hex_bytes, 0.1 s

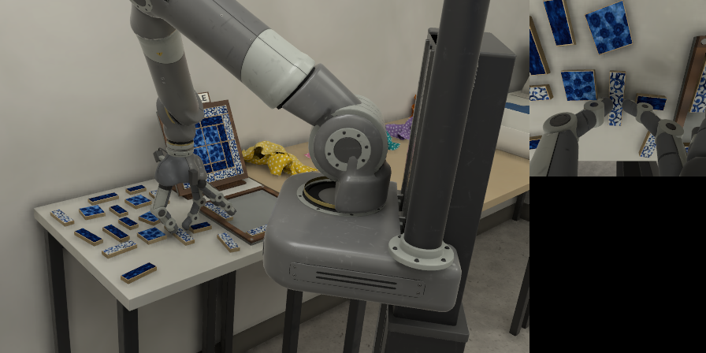R -159 649 1245, 0 100 0, 79 0 61, 13, tips 0 -19 176, 30 124 157, 0 17 178, -30 124 157. Base. Camera 1482, 2 39 92, 100 -6 0

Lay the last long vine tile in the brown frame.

800800800800800800E9B800800800800800800800800800800800800800800800
